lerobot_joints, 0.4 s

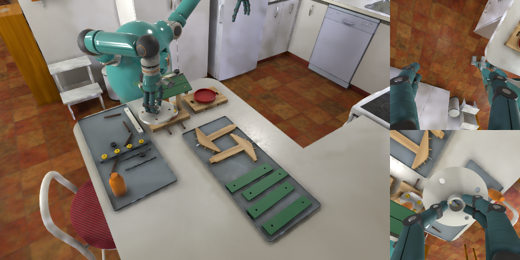R joints 136 68 -118 59 -56 98 -99, 537 -383 296, 1 -1 -100, 33 -94 1, 24, tips 0 -20 144, 12 20 146, -12 22 146. L joints 17 128 8 78 -55 108 -90, 336 518 340, 0 0 -100, 0 -100 0, 126, tips 0 75 145, 12 -74 147, -12 -74 147. Torso joints 470. Base. Camera 1116 -854 874, -46 56 -69, 77 64 0
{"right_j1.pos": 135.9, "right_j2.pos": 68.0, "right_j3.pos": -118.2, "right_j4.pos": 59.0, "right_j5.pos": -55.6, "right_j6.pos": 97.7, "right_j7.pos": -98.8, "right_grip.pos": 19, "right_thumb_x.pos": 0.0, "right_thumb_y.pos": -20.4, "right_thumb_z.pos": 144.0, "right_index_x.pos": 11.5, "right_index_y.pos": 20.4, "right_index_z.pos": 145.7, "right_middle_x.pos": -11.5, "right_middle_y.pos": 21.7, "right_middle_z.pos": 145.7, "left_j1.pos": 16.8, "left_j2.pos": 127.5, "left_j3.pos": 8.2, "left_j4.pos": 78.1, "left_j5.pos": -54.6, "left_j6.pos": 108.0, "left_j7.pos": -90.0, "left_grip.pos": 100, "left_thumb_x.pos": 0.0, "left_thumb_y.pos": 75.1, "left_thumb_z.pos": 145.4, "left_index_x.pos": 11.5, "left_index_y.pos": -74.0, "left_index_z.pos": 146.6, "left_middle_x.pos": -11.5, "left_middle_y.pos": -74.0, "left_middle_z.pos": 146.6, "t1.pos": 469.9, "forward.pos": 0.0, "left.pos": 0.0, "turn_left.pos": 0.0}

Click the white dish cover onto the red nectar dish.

{"right_j1.pos": 141.7, "right_j2.pos": 63.8, "right_j3.pos": -113.9, "right_j4.pos": 70.2, "right_j5.pos": -51.9, "right_j6.pos": 98.3, "right_j7.pos": -95.8, "right_grip.pos": 7, "right_thumb_x.pos": 0.0, "right_thumb_y.pos": 7.6, "right_thumb_z.pos": 130.0, "right_index_x.pos": 11.5, "right_index_y.pos": -2.4, "right_index_z.pos": 136.6, "right_middle_x.pos": -11.5, "right_middle_y.pos": -3.3, "right_middle_z.pos": 135.7, "left_j1.pos": 16.3, "left_j2.pos": 127.6, "left_j3.pos": 8.3, "left_j4.pos": 78.1, "left_j5.pos": -54.5, "left_j6.pos": 107.7, "left_j7.pos": -90.1, "left_grip.pos": 100, "left_thumb_x.pos": 0.0, "left_thumb_y.pos": 75.1, "left_thumb_z.pos": 145.4, "left_index_x.pos": 11.5, "left_index_y.pos": -74.0, "left_index_z.pos": 146.6, "left_middle_x.pos": -11.5, "left_middle_y.pos": -74.0, "left_middle_z.pos": 146.6, "t1.pos": 470.8, "forward.pos": 0.0, "left.pos": 0.0, "turn_left.pos": 0.0}
